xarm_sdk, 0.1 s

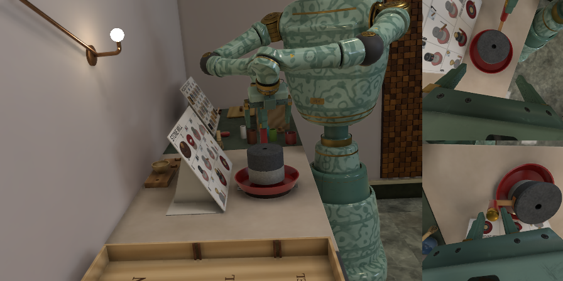R 364 -102 203, -1 0 -100, 62 78 -1, 36. L 528 42 271, -30 -29 -91, -70 71 1, 110. Base. Camera 1510 770 603, -67 -68 -30, -68 72 -10
right.set_servo_cartesian([363.5, -102.3, 203.1, -179.5, -0.2, 141.4])
right.set_gripper_position(275)
left.set_servo_cartesian([528.1, 41.6, 270.7, 179.7, -24.3, -135.3])
left.set_gripper_position(850)
base.move(0.0, 0.0, 0.0)

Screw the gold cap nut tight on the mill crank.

right.set_servo_cartesian([364.3, -102.3, 203.3, -179.6, -0.3, 169.7])
left.set_servo_cartesian([528.1, 41.9, 270.6, 179.7, -24.3, -135.3])
base.move(0.1, 0.1, 0.0)
